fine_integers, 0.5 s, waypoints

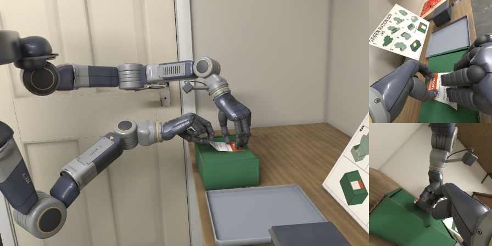R 570 106 924, 79 -1 -61, 61 7 79, 0, tips 15 40 124, 23 54 124, 6 54 125, -10 43 56, -22 42 51. L 643 101 910, 3 2 -100, -55 83 0, 30, tips 14 -24 124, 24 -69 125, 6 -69 125, -10 -40 66, -21 -39 60. Base. Camera 472 -860 1247, 3 96 -27, 100 -5 -6
56992,10575,92396,16087,17203,7769,0,1456,3990,12403,2307,5424,12437,619,5352,12500,-1000,4267,5576,-2171,4182,5052,64288,10072,91020,-8990,29732,129,3037,1443,-2362,12447,2390,-6928,12511,609,-6870,12510,-965,-4022,6561,-2121,-3931,5953,0,0,0

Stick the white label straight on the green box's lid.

57002,10605,92428,16023,17284,7827,1822,1473,2837,12394,2322,6148,12541,615,6182,12507,-996,4056,6357,-2075,3913,5647,64238,10171,90170,-8979,29756,93,3069,1643,-2462,12547,2415,-6997,12545,610,-7073,12590,-966,-4021,6564,-2097,-3934,5964,1,3,2
